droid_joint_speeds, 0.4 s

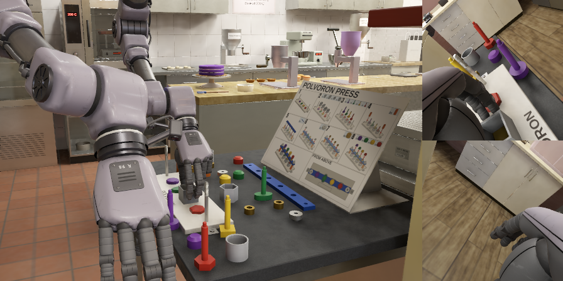R joints 39 -20 31 147 38 -152, 620 59 124, 0 0 -100, 100 0 0, 96, tips 15 -12 123, 26 105 124, 5 106 125, -16 106 122, -40 102 103. L joints -43 -3 104 -2 -24 -2, 189 253 43, 0 0 -100, -100 0 0, 49, tips 15 -14 125, 23 -78 126, 5 -78 126, -12 -41 59, -28 -39 53. Torso joints 725. Base. Camera 1044 -31 397, -90 36 -25, 37 93 0

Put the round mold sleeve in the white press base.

[0.01, 0.00, -0.01, 0.00, 0.00, 0.00, 0.00, 0.000, 0.000, 0.000, 0.000, 0.000, 0.000, 0.000, 0.000, 0.000, 0.000, 0.000, 0.000, 0.000, 0.000, 0.000, -0.11, -0.01, 0.59, 0.08, -0.47, -0.13, 0.35, 0.000, 0.004, 0.000, 0.001, -0.006, 0.000, 0.000, -0.010, 0.000, 0.001, 0.001, 0.010, 0.001, 0.001, 0.008, 0.000, 0.000, 0.000, 0.000]
